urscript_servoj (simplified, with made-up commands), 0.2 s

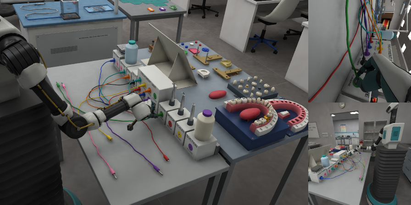R joints 18 17 80 54 -48 -109, 609 -290 51, 76 -21 -62, 26 97 0, 0, tips 16 37 124, 16 55 125, 7 44 66, -10 41 58, -22 41 52. Torso joints 430. Base. Camera -346 -1169 1022, 60 56 -57, 73 -68 9
servoj([0.3138, 0.2937, 1.3895, 0.9372, -0.8436, -1.9037])
rq_move(255)
set_thumb([0.016, 0.037, 0.124])
set_index([0.016, 0.055, 0.125])
set_middle([0.007, 0.044, 0.066])
set_ring([-0.010, 0.041, 0.058])
set_little([-0.022, 0.041, 0.052])
set_torso([0.430])
set_base([0.000, 0.000, 0.0000])

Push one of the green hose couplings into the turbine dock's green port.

servoj([0.3148, 0.2927, 1.3875, 0.9364, -0.8418, -1.9051])
rq_move(235)
set_thumb([0.015, 0.030, 0.125])
set_index([0.015, 0.064, 0.125])
set_middle([0.006, 0.043, 0.075])
set_ring([-0.010, 0.041, 0.065])
set_little([-0.021, 0.039, 0.059])
set_base([0.000, 0.000, 0.0001])
